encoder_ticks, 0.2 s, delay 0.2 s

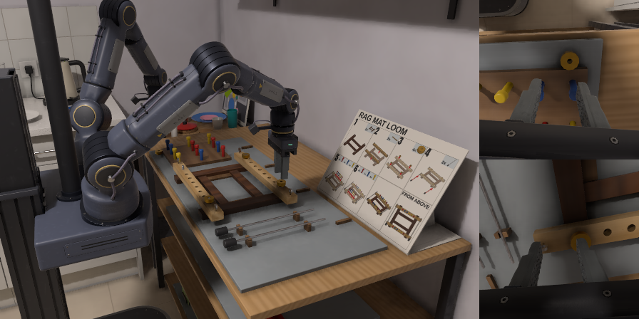R joints 3 47 18 78 -37 66 -146, 558 -162 124, -1 0 -100, 11 99 0, 40. L joints -20 24 -66 116 11 40 124, 327 410 108, 0 0 -100, 13 99 0, 40. Torso joints 514. Base. Camera -19 -1185 645, 37 85 -38, 92 -40 -1
2087,2580,2255,2937,1631,2796,389,40,1815,2324,1301,3372,2174,2502,3462,40,514,0,0,2048

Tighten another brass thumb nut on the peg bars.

2097,2630,2323,2889,1576,2831,106,40,1846,2327,1284,3360,2195,2508,3483,40,514,0,0,2048
